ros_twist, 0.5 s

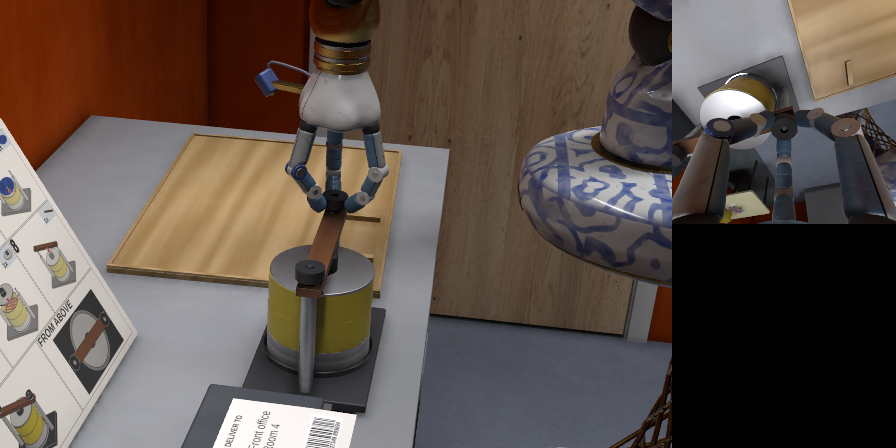R 445 317 958, 0 0 -100, -75 -66 0, 25, tips 0 -20 146, 18 10 146, -18 10 146. Base. Camera 309 1409 1459, 11 -89 -44, -99 -14 5

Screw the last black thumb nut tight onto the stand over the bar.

twist: {linear: {x: -0.001, y: -0.001, z: 0.001}, angular: {x: 0.00, y: 0.00, z: -0.87}}
gripper: {position: 0.009}
thumb: {thumb_x: 0.000, thumb_y: 0.002, thumb_z: 0.000}
index: {index_x: -0.004, index_y: -0.001, index_z: -0.003}
middle: {middle_x: 0.004, middle_y: -0.002, middle_z: -0.002}
cmd_vel: {linear: {x: 0.000, y: 0.000}, angular: {z: 0.000}}
